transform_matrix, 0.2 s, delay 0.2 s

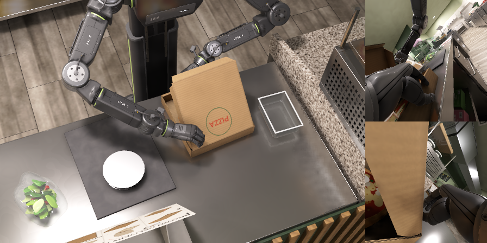R 558 -55 90, 25 46 -85, 40 75 52, 10, tips 11 29 104, 18 52 106, 4 52 105, -10 52 103, -23 54 92. L 286 -19 32, 23 -47 -85, -38 76 -53, 13, tips 13 -21 105, 13 -56 105, 6 -37 63, -8 -34 55, -18 -33 50. Base. Camera 1406 -475 1736, -48 20 -85, 36 93 2
right matrix: -0.883 0.397 0.248 0.558 0.469 0.754 0.460 -0.055 -0.005 0.523 -0.853 0.090; gripper: 0.010; thumb: 0.011 0.029 0.104; index: 0.018 0.052 0.106; middle: 0.004 0.052 0.105; ring: -0.010 0.052 0.103; little: -0.023 0.054 0.092
left matrix: -0.897 -0.376 0.234 0.286 -0.443 0.761 -0.474 -0.019 0.000 -0.529 -0.849 0.032; gripper: 0.013; thumb: 0.013 -0.021 0.105; index: 0.013 -0.056 0.105; middle: 0.006 -0.037 0.063; ring: -0.008 -0.034 0.055; little: -0.018 -0.033 0.050
base: 0.000 0.000 0.000

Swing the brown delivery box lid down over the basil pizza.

right matrix: -0.887 0.391 0.244 0.546 0.461 0.753 0.469 -0.052 0.000 0.529 -0.849 0.093; gripper: 0.017; thumb: 0.018 0.022 0.105; index: 0.017 0.052 0.106; middle: 0.004 0.051 0.105
left matrix: -0.894 -0.380 0.236 0.288 -0.447 0.759 -0.473 -0.020 0.000 -0.529 -0.849 0.032; gripper: 0.018; thumb: 0.012 -0.020 0.105; index: 0.010 -0.066 0.106; ring: -0.009 -0.034 0.056; little: -0.018 -0.033 0.049
